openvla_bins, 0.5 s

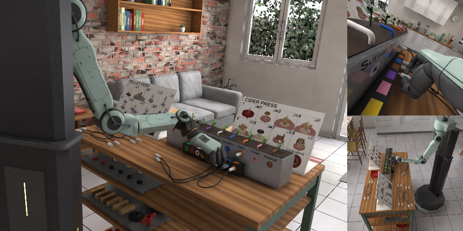R 193 223 1397, 29 92 26, 66 0 -75, 0, tips 23 43 129, 25 67 130, 8 54 76, -13 52 67. Base. Camera 1468, 5 -96 -28

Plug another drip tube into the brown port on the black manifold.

135 126 136 127 148 134 1 128 128 128 128 128 128 128 128 128 128 128 128 128 128 128
